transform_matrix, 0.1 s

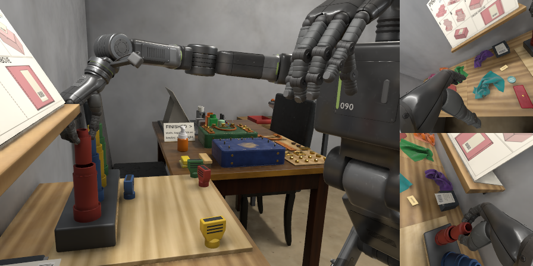R 675 -293 268, 0 0 -100, 94 34 1, 27, tips 15 24 124, 24 66 125, 6 67 125, -10 43 56, -22 41 51. L 468 160 406, 0 0 -100, -100 0 0, 96, tips 15 12 123, 21 -106 124, 4 -106 125, -13 -107 122, -28 -104 102. Base. Camera 821 406 434, -54 -81 -22, -84 55 2
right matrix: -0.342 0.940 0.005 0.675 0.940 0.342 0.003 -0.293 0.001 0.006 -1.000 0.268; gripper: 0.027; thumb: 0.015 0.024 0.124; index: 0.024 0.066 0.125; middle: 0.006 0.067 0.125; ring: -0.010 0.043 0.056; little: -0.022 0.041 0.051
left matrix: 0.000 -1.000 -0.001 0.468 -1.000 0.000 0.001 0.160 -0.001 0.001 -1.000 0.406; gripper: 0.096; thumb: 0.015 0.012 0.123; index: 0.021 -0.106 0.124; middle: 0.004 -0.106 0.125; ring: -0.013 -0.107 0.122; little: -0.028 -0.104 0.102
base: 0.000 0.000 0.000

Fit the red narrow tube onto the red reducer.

right matrix: -0.342 0.940 0.004 0.675 0.940 0.342 0.002 -0.292 0.001 0.005 -1.000 0.268; gripper: 0.012; thumb: 0.019 0.063 0.109; index: 0.021 0.045 0.118; middle: 0.005 0.049 0.117; ring: -0.010 0.042 0.056; little: -0.021 0.041 0.051
left matrix: 0.000 -1.000 0.000 0.468 -1.000 0.000 0.001 0.161 -0.001 0.000 -1.000 0.406
